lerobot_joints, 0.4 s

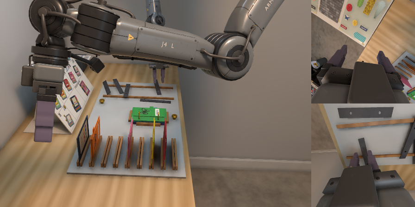R joints 5 76 -94 104 -4 -28 23, 43 -421 894, -3 1 -100, 94 -35 -3, 29. L joints 33 9 -11 79 -28 -99 24, 635 266 1177, 25 28 -93, -12 -94 -31, 94. Torso joints 786. Base. Camera 657 779 1496, -39 -78 -48, -90 43 4
{"right_j1.pos": 5.4, "right_j2.pos": 75.7, "right_j3.pos": -93.9, "right_j4.pos": 104.3, "right_j5.pos": -4.2, "right_j6.pos": -28.2, "right_j7.pos": 23.2, "right_grip.pos": 31, "left_j1.pos": 33.0, "left_j2.pos": 8.9, "left_j3.pos": -10.9, "left_j4.pos": 79.5, "left_j5.pos": -27.7, "left_j6.pos": -99.0, "left_j7.pos": 23.9, "left_grip.pos": 100, "t1.pos": 785.8, "forward.pos": 0.0, "left.pos": 0.0, "turn_left.pos": 0.0}

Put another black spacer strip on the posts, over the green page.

{"right_j1.pos": 4.7, "right_j2.pos": 73.7, "right_j3.pos": -94.8, "right_j4.pos": 102.6, "right_j5.pos": -1.7, "right_j6.pos": -33.0, "right_j7.pos": 17.9, "right_grip.pos": 31, "left_j1.pos": 33.0, "left_j2.pos": 8.9, "left_j3.pos": -10.8, "left_j4.pos": 79.5, "left_j5.pos": -27.7, "left_j6.pos": -99.0, "left_j7.pos": 23.9, "left_grip.pos": 100, "t1.pos": 785.8, "forward.pos": 0.0, "left.pos": 0.2, "turn_left.pos": 0.0}
